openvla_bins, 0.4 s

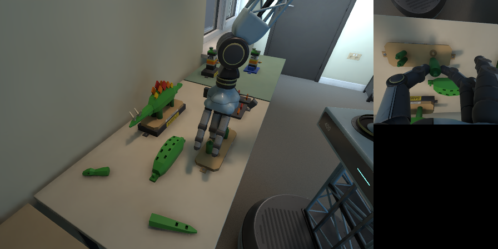R 107 26 693, -5 82 57, -46 49 -74, 20, tips 0 -25 174, 30 99 175, 0 19 177, -30 99 175. Base. Camera 569, 2 -79 -61

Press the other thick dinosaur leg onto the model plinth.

135 156 149 128 128 128 9 128 128 128 128 128 128 128 128 128 128 128 128 128 128 128
